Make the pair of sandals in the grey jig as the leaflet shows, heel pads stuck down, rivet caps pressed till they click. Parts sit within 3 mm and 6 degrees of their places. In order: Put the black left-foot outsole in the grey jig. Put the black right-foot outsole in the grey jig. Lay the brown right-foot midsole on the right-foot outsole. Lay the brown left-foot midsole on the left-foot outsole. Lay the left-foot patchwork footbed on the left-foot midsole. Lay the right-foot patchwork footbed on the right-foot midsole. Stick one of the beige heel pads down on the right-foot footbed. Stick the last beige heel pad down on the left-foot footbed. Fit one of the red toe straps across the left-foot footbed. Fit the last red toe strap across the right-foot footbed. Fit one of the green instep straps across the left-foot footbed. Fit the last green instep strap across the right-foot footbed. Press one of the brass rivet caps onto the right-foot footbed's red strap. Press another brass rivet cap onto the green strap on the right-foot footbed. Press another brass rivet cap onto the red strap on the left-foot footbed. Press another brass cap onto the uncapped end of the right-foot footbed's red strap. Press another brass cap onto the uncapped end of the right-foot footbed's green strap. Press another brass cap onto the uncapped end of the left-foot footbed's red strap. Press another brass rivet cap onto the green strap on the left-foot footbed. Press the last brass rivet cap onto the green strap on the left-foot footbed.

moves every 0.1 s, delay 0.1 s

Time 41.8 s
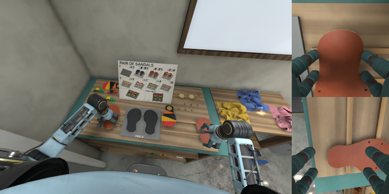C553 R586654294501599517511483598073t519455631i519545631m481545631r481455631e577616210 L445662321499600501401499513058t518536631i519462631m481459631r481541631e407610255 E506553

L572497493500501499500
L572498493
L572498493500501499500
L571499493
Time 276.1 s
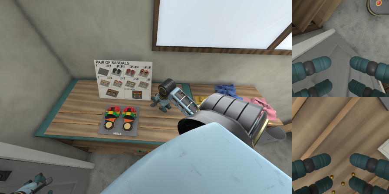C553 R527651346498599513435489575022t519481609i519519609m481519609r481482609e577610282 L392652236489598513563517424022t519519609i519481609m481481609r481519609e452618178 E460553

R557503537501500488500
R556511536501500488500
R552520534501500489500
R542529527501500491500
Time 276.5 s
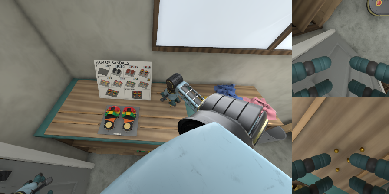C553 R544654358510599513434497575022t519481609i519519609m481519609r481482609e581606287 L392652236489598513563517424022t519519609i519481609m481481609r481519609e452618178 E460553

R531535519501500493500
R518533510
R509527504
hold
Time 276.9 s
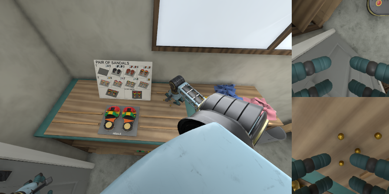C553 R552665363515598513434500575022t519481609i519519609m481519609r481482609e581606289 L392652236489598513563517424022t519519609i519481609m481481609r481519609e452618178 E460553

R500508499
hold
R500501499
hold
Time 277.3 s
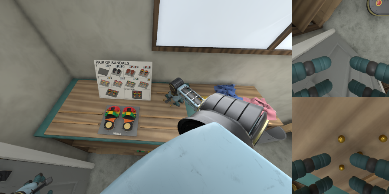C553 R552667363516598514434500575022t519481609i519519609m481519609r481482609e581606289 L392652236489598513563517424022t519519609i519481609m481481609r481519609e452618178 E460553

hold
hold
hold
R499499500
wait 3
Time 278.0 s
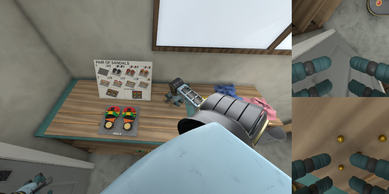C553 R552667364516598514434500575022t519481609i519519609m481519609r481482609e581606289 L392652236489598513563517424022t519519609i519481609m481481609r481519609e452618178 E460553

hold
R499505498
R498510497
R498518497
R498522498
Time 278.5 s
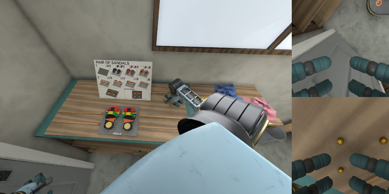C553 R552670363516598514434500575022t519481609i519519609m481519609r481482609e580606289 L392652236489598513563517424022t519519609i519481609m481481609r481519609e452618178 E460553

R499521498
R499517498
R500512499
R500509499
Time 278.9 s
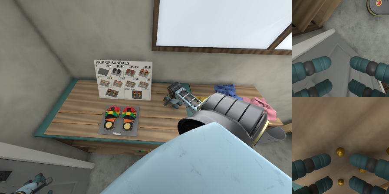C553 R551676363516598514434500575022t519481609i519519609m481519609r481482609e578608289 L392652236489598513563517424022t519519609i519481609m481481609r481519609e452618178 E460553

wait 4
R500501499
R500502499
hold
hold
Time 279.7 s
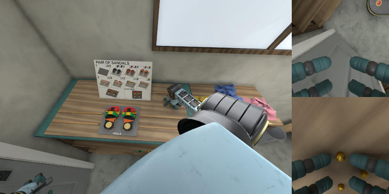C553 R551677363515598514434500575021t519481609i519519609m481519609r481482609e578608289 L392652236489598513563517424022t519519609i519481609m481481609r481519609e452618178 E460553

hold
Rt500505500i500496500m500495500r500505500
hold
Ri500496500m500495500
Rt500504501i500496501m500495500r500505500
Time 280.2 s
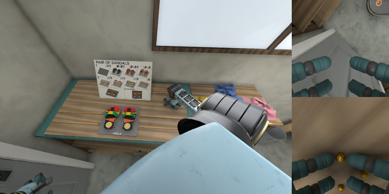C553 R551677363515598514434500575013t519486608i519516608m481515609r481486609e578608289 L392652236489598513563517424022t519519609i519481609m481481609r481519609e452618178 E460553

Rt500504501i500496501m500495500r500505500
Rt500504501i500496501m500495500
Rt500500501i500500501m500495500r500505500
Rm500495500r500505500
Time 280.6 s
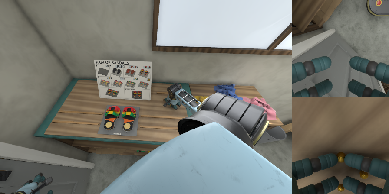C553 R551677363515598514434500575007t519489609i519513609m481509609r481491609e578608289 L392652236489598513563517424022t519519609i519481609m481481609r481519609e452618178 E460553

Ri500501500m500495500r500505500
Rt500501499i500498499m500499499r500501499
Rt500503498i500496498m500498497r500502497
Rt500503499i500495498m500497497
R500500499
R501498499
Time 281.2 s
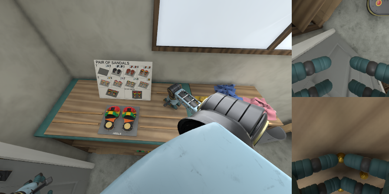C553 R551677363515598514434500575005t519490608i519512608m481506608r481494608e578608289 L392652236489598513563517424022t519519609i519481609m481481609r481519609e452618178 E460553

R501496499i500497499r500502499
R501494499
R500491499
R499488499500499500500t500502499i500498499
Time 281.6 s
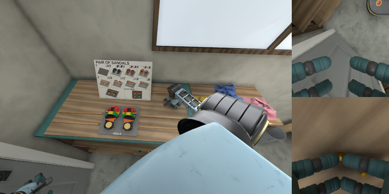C553 R551676363516598514434500575003t519491608i519510608m481506608r481493608e578608289 L392652236489598513563517424022t519519609i519481609m481481609r481519609e452618178 E460553

R498484499500498500500i500497499m500497498r500504498
R496479498500497500500t500503499m500496498
R490475497500494500500t500503498i500495497m500495497r500505497
R483472496500489500500r500505497
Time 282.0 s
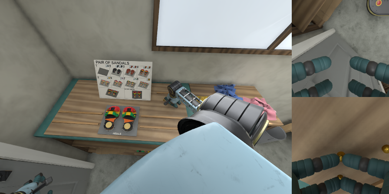C553 R551671363515598514432500573002t519492608i519510608m481506608r481494608e579607289 L392652236489598513563517424022t519519609i519481609m481481609r481519609e452618178 E460553

R473471494500483500500t500504497i500493496m500494496r500506496
R463473492500476500500
R454477491500470500500t500505497i500492495m500493495r500507495
R448482489500466500500i500491494
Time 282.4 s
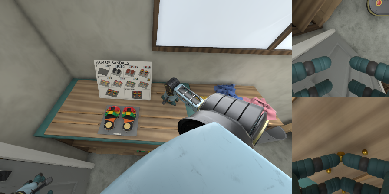C553 R540662361512598518417500555002t519492608i519510609m481506608r481494608e581605291 L392652236489598513563517424022t519519609i519481609m481481609r481519609e452618178 E460553

R444487489499464500500t500506496i500491493m500492494r500508494
R443491488499463501500
R442494488499462501500i500489492m500491494r500509494
R442497488500462501500
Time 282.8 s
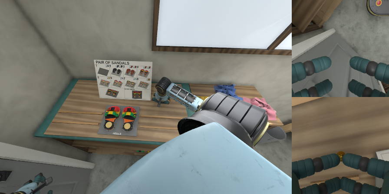C553 R522658358504598520402501518002t519492608i519510609m481505608r481495608e578604297 L392652236489598513563517424022t519519609i519481609m481481609r481519609e452618178 E460553

R442498488500462501500
R442499488500462501500e476505518
R442499489500462501500e473506517
R442499489500462501500
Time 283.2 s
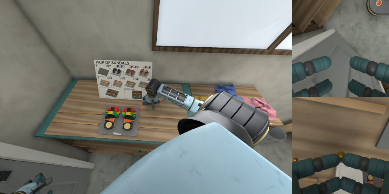C553 R503658354496598520403501477002t519492608i519510609m481505608r481495608e571605304 L392652236489598513563517424022t519519609i519481609m481481609r481519609e452618178 E460553

R442499489500462501500
R442500489500462501500
R442500489500462501500
R441500489500462501500
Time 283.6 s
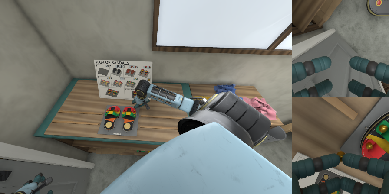C553 R485658351488598517420501440002t519492608i519510609m481505608r481495608e561607309 L392652236489598513563517424022t519519609i519481609m481481609r481519609e452618178 E460553

R442501489500462501500
R442502488500462501500
R444504489500464501500
R448507490500467501500
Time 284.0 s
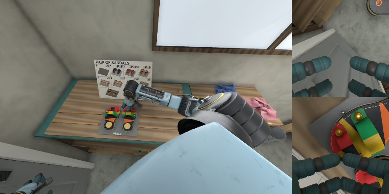C553 R467659347483598510451500413002t519492608i519510609m481505608r481495608e548606314 L392652236489598513563517424022t519519609i519481609m481481609r481519609e452618178 E460553

R458511492500473501500
R472514494500482501500
R485513496500490501500
Ri500489491m500491493r500509493
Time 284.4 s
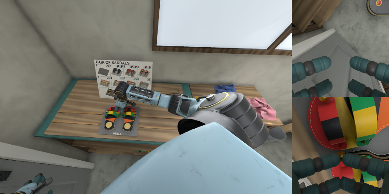C553 R456663345481598505473500404002t519492608i519510609m481505608r481495608e538605315 L392652236489598513563517424022t519519609i519481609m481481609r481519609e453618178 E460553

R498504499500498501500
hold
hold
hold
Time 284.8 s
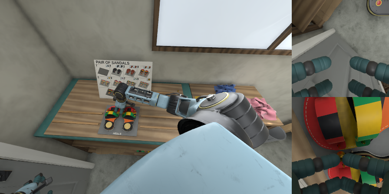C553 R455664345480598505475500403002t519492608i519510609m481505608r481495608e537606315 L392652236489598513563517424022t519519609i519481609m481481609r481519609e452618178 E460553

hold
R502503500
R503507501
R503509501
R502509500
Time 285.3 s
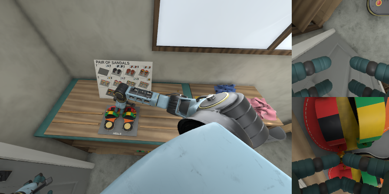C553 R455666346480598505475500403002t519492608i519510609m481505608r481495608e537606315 L392652236489598513563517424022t519519609i519481609m481481609r481519609e452618178 E460553

R501508500
R501507499
Rt500506497i500488490
hold
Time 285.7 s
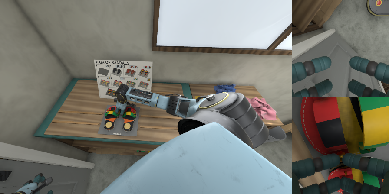C553 R456669346480598505475500403002t519492608i519510609m481505608r481495608e537606314 L392652236489598513563517424022t519519609i519481609m481481609r481519609e452618178 E460553

hold
hold
R501502500t500509493i500488489m500489490r500511491
R501504500t500513488i500482482m500483483r500517483
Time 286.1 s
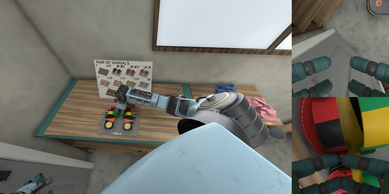C553 R456669346480598505475500403002t519491610i519509608m481505608r481495608e537606314 L392652236489598513563517424022t519519609i519481609m481481609r481519609e452618178 E460553

R501506500t500514487i500481480m500482481r500518481
R501509500t500515486i500480480m500481481r500519481
R501510500
R501511500
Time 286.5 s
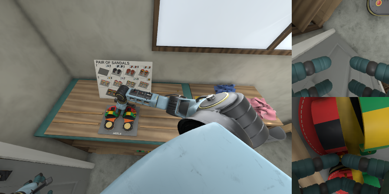C553 R455670347480598505475500403002t519492609i519510608m481505608r481496607e536606315 L392652236489598513563518424022t519519609i519481609m481481609r481519609e452618179 E460553

R501511499
R501510499
R501507499
R501503499
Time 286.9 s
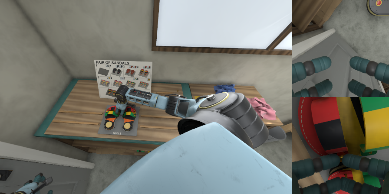C553 R455670347480598505475500403002t519492608i519510608m481505608r481496607e536606315 L392652236489598513563518424022t519519609i519481609m481481609r481519609e452618179 E460553

R501500499
R501497499
R501496499
R501495499
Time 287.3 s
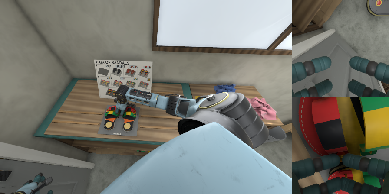C553 R456669346481598505475500403002t519492608i519510608m481505608r481496607e537606314 L392652236489598513563517424022t519519609i519481609m481481609r481519609e452618178 E460553

hold
hold
hold
hold
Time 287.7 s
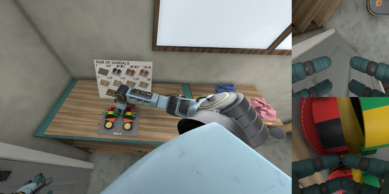C553 R456669346480598505475500403002t519492608i519510609m481505608r481496607e537606314 L392652236489598513563517424022t519519609i519481609m481481609r481519609e452618178 E460553

R500501499t500511490i500483485m500485486r500515486
R500502499t500504497i500494496m500494496r500505496
Rt500499500i500501500m500501500r500499500
Rt500497500i500504500m500503500r500497500
R501496499t500494500i500506500m500505499r500496499
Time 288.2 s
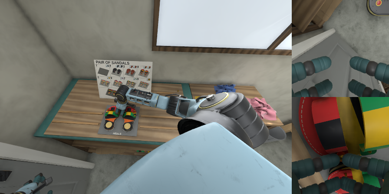C553 R455669346480598505475500403004t519491608i519511609m481507609r481493608e537606314 L392652236489598513563517424022t519519609i519481609m481481609r481519609e452618178 E460553

R503490500t500490500i500509500m500511500r500489500
R509484503500502500500i500506501m500511501r500489501
R518480507500504500500i500504500
R534481513500507500500
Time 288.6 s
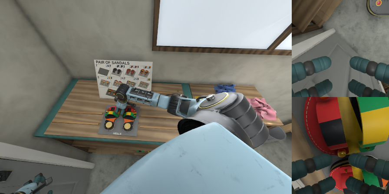C553 R458665347480598505473500404021t519481608i519518609m481517609r481483609e540606315 L392652236489598513563517424022t519519609i519481609m481481609r481519609e452618178 E460553

R549484518500510500500e540496501
R560488523500512500500t500500501e548494499
R567492525500514500500
R569495527500515500500
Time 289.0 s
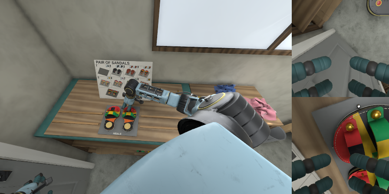C553 R474661353480598508462500408022t519481609i519519609m481519609r481481609e554604315 L392652236489598513563517424022t519519609i519481609m481481609r481519609e452618178 E460553

R570497527500515499500
R571498527500515499500
R570498527500515499500
R571499527500515499500
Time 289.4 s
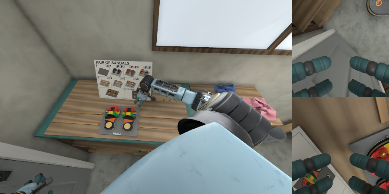C553 R496661362482598511447500415022t519481609i519519609m481519609r481481609e570598314 L392652236489598513563517424022t519519609i519481609m481481609r481519609e452618178 E460553

R570500527501515499500
R570501527501515499500e534478493
R569503527501515500500
R564506525500514500500
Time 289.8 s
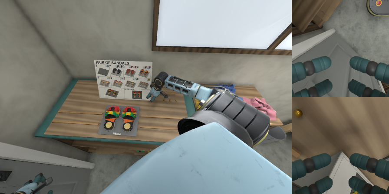C553 R518661371484598514433500425022t519481609i519519609m481519609r481481609e582591312 L392652236489598513563517424022t519519609i519481609m481481609r481519609e452618178 E460553

R556510522500512500500
R540513515500509499500
R524515508
R512511503
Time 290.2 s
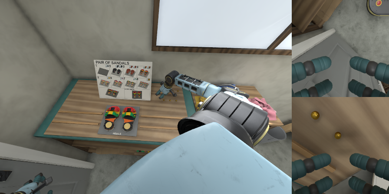C553 R533665377486598515426499433022t519481609i519519609m481519609r481481609e585588311 L392652236489598513563517424022t519519609i519481609m481481609r481519609e452618178 E460553

R505506500
hold
hold
R500500498
hold
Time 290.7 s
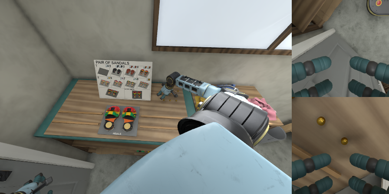C553 R534667378486598516425500434022t519481609i519519609m481519609r481481609e585589310 L392652236489598513563517424022t519519609i519481609m481481609r481519609e452618178 E460553

R499500499
R498504498
R496510497
R495517496
R495522496501500500500
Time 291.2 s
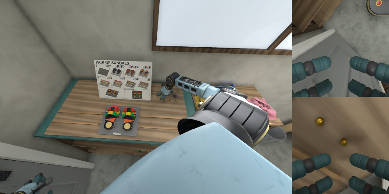C553 R534668377486598515425500434022t519481609i519519609m481519609r481481609e584590310 L392652236489598513563517424022t519519609i519481609m481481609r481519609e452618178 E460553

R497521496
R498518497
R499513498
R500509499
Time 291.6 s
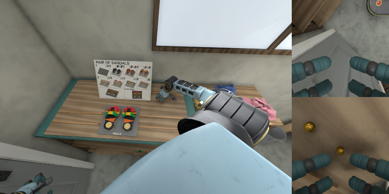C553 R532675377486598516425500434022t519481609i519519609m481519609r481481609e581594309 L392652236489598513563517424022t519519609i519481609m481481609r481519609e452618178 E460553

hold
hold
R500501498
hold
hold
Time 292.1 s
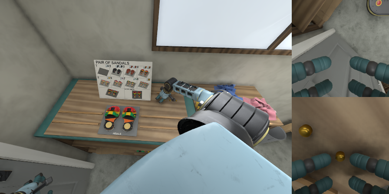C553 R533677377487598516425501434021t519481609i519519609m481519609r481481609e580595310 L392652236489598513563517424022t519519609i519481609m481481609r481519609e452618178 E460553

Rt500505500i500495500m500495500r500505500
hold
Rt500505500m500495500r500505500
R500500499t500505500i500496501m500495500r500505500
Rt500504501i500496501m500495500r500505500
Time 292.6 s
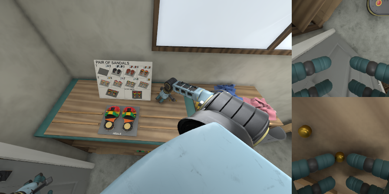C553 R532677377487598516425501434012t519487609i519514608m481514609r481486609e580595310 L392652236489598513563517424022t519519609i519481609m481481609r481519609e452618178 E460553

Rt500504501i500496501m500495500r500505500
Rt500499500i500501500m500495500r500505500
Rm500495500r500505500
Rm500495500r500505500
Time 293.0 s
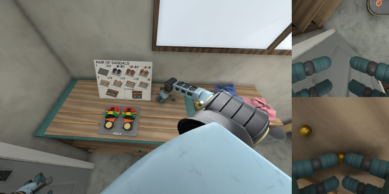C553 R532677377487598516425501434008t519489609i519513609m481508609r481492609e580595310 L392652236489598513563517424022t519519609i519481609m481481609r481519609e452618178 E460553

Rt500504498i500495498m500497497r500502497
R500499499t500504499r500502497
R500497499
R500495499
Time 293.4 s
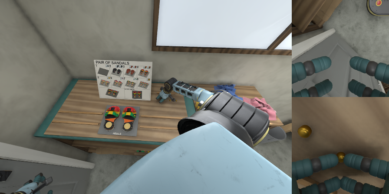C553 R532677377487598516425501434005t519490608i519512608m481506608r481494608e580595309 L392652236489598513563517424022t519519609i519481609m481481609r481519609e452618178 E460553

R500493499
R500491499t500502499i500497499
R500487499t500502499m500497498r500503498
R500483498t500503499i500496498m500496498
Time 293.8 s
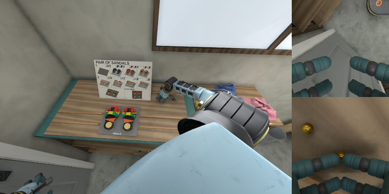C553 R532675377487598516425501434002t519491608i519510608m481507608r481494608e581594309 L392652236489598513563517424022t519519609i519481609m481481609r481519609e452618178 E460553

R499478498t500503498i500495497m500496497r500504497
R497472498500499500500t500504498i500494496m500495497r500505497
R494466496500498500500
R485460492500494500500t500504497i500493495m500494496r500506496
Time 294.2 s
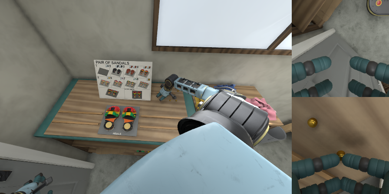C553 R532667376486598517426501433002t519492608i519510608m481506608r481494607e585589310 L392652236489598513563517424022t519519609i519481609m481481609r481519609e452618178 E460553

R473457485499490500500t500505497i500492495m500493496
R459462477499485500500t500505496m500493495r500507495
R447474470499481500500t500506496i500491494m500492495e489506507
R440486466500478500500i500490493m500492494r500508495e480516507
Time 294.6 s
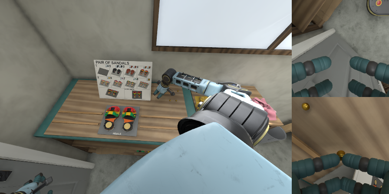C553 R523656372485598515433501425002t519492608i519510608m481505608r481494607e586586312 L392652236489598513563517424022t519519609i519481609m481481609r481519609e452618178 E460553

R435494464500476501500t500507495i500489492r500509494e473523506
R434497464500475501500
R433498463500475501500
R433498463500475501500
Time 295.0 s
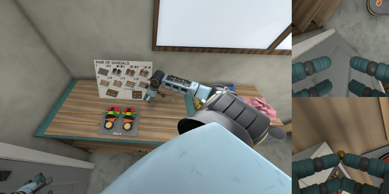C553 R500654359482598509458501409002t519492608i519510609m481505608r481495608e576593315 L392652236489598513563517424022t519519609i519481609m481481609r481519609e452618178 E460553

R433498463500475501500
R433498463500475501500
R433498463500475500500
R433500463500476500500
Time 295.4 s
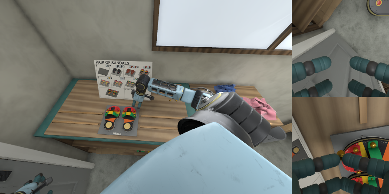C553 R482654349480598505480501402002t519492608i519510609m481505608r481495608e565599317 L392652236489598513563517424022t519519609i519481609m481481609r481519609e452618178 E460553

R433502463500476501500
R439509465500478501500
R449518470500481501500
R463525478500486501500
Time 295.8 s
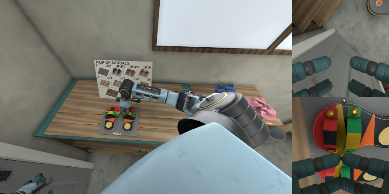C553 R459657337480598498508500400002t519492608i519510609m481505608r481495608e545604317 L392652236489598513563517424022t519519609i519481609m481481609r481519609e452618178 E460553

R479526487500491501500
R491520494t500506496i500488490m500491493
R498513497
hold
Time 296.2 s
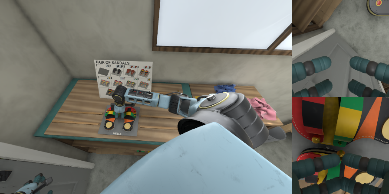C553 R454664334479598497516500401002t519492608i519510609m481505608r481495608e539605316 L392652236489598513563517424022t519519609i519481609m481481609r481519609e453618178 E460553

R501502499
hold
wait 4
R502499500
hold
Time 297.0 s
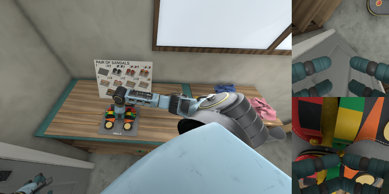C553 R454664334479598497516500401002t519492608i519510609m481505608r481495608e539605315 L392652236489598513563517424022t519519609i519481609m481481609r481519609e452618178 E460553

hold
hold
R502504500
R502508500
